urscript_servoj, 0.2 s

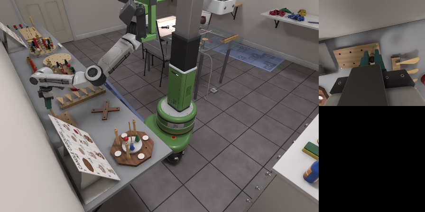R joints -14 61 74 62 -46 -80 -45, 920 -199 901, 25 0 -97, 0 -100 0, 18. Torso joints 516. Base. Camera 952 977 1718, -48 -58 -66, -78 63 1
servoj([-0.2376, 1.0601, 1.2841, 1.0886, -0.8047, -1.3947, -0.7934])
rq_move(207)
set_torso([0.516])
set_base([0.000, 0.000, 0.0000])

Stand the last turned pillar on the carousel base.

servoj([-0.2410, 1.0657, 1.2814, 1.0998, -0.8077, -1.4063, -0.7960])
rq_move(255)
set_base([0.000, 0.000, -0.0003])
